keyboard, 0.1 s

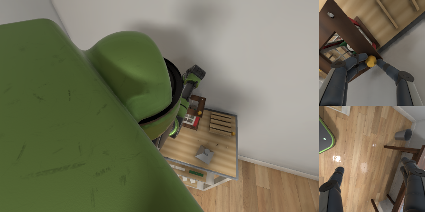R 405 887 -250, 43 90 2, 90 -43 3, 126, tips 0 -75 146, 12 74 147, -12 74 147. L 181 785 672, 3 100 -4, -43 5 90, 21, tips 0 19 145, 12 -19 146, -12 -19 146. Base. Head 68 55. Camera 998, 0 82 58, 100 0 0

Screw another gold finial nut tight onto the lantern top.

L> s1 q12 x3 index 0 1 0
